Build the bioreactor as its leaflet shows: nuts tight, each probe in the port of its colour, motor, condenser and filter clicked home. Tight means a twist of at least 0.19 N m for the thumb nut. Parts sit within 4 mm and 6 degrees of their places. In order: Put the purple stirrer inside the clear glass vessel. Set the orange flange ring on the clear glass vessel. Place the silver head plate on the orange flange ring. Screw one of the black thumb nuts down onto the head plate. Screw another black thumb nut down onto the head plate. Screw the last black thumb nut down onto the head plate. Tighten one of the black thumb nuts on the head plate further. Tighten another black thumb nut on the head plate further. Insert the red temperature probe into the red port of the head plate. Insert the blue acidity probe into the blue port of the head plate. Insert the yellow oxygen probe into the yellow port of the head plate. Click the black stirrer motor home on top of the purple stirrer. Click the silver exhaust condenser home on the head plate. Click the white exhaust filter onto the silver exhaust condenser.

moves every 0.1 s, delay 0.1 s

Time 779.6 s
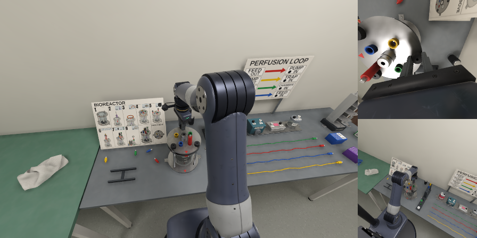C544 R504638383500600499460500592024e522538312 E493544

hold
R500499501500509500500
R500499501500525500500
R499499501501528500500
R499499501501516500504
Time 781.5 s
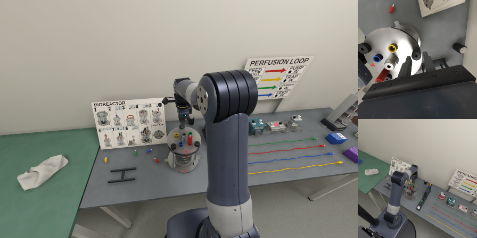C544 R505633384500600500487500599036e523537310 E493544

R536488514500485500500
R544494517500481500500
R546498518500479500500
R547500519500479500500
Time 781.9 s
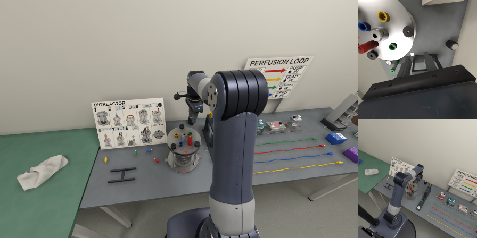C544 R521629391499600500464500593036e528537311 E493544

R547503518500479500500
R547504518501479500500
R541505516501481499500
R535506513500484499500
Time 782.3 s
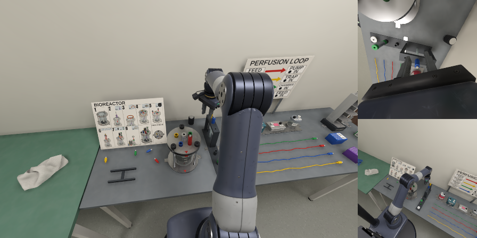C544 R541630399499600500437499578036e536542318 E493544

R525505510500490500500
R517504506501495500500
R510503503
R505503501
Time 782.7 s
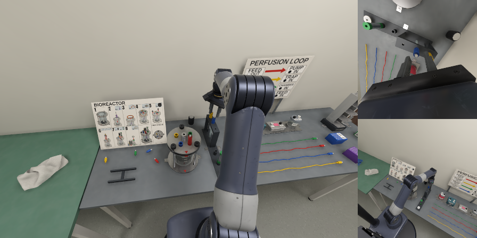C544 R551633403499600500427500568036e541546323 E493544

R502501500
hold
hold
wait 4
R500511499
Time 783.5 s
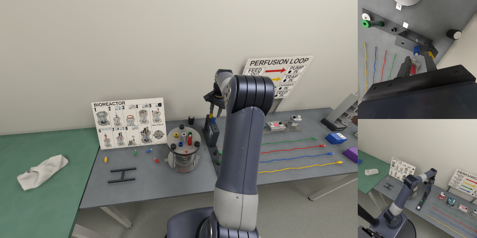C544 R552633403500600500427500568036e542546323 E493544

R501522498
R501524497499500500500
R500519498
R500510499
